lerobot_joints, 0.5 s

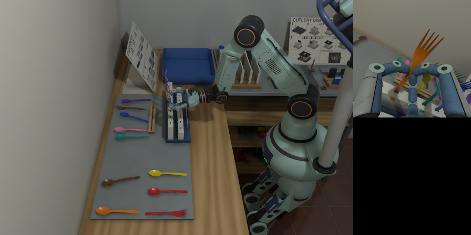R joints 24 35 131 147 76 -81, 559 -116 1038, 98 13 -14, 13 -99 -4, 6, tips 0 -14 132, 7 6 130, -8 7 131. Torso joints 303. Base. Camera 530 1086 1973, -1 -76 -65, -100 0 2
{"j1.pos": 24.1, "j2.pos": 35.2, "j3.pos": 131.0, "j4.pos": 147.2, "j5.pos": 75.8, "j6.pos": -81.2, "grip.pos": 4, "thumb_x.pos": 0.0, "thumb_y.pos": -13.7, "thumb_z.pos": 132.3, "index_x.pos": 6.8, "index_y.pos": 5.9, "index_z.pos": 130.4, "middle_x.pos": -7.8, "middle_y.pos": 6.5, "middle_z.pos": 130.5, "t1.pos": 302.9, "forward.pos": 0.0, "left.pos": 0.0, "turn_left.pos": 0.0}

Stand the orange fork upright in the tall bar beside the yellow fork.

{"j1.pos": 24.0, "j2.pos": 36.5, "j3.pos": 130.7, "j4.pos": 147.4, "j5.pos": 76.6, "j6.pos": -81.8, "grip.pos": 0, "thumb_x.pos": 0.0, "thumb_y.pos": -8.2, "thumb_z.pos": 129.0, "index_x.pos": 4.5, "index_y.pos": 2.9, "index_z.pos": 127.7, "middle_x.pos": -5.2, "middle_y.pos": 3.3, "middle_z.pos": 127.7, "t1.pos": 302.9, "forward.pos": 0.1, "left.pos": 0.2, "turn_left.pos": 0.0}
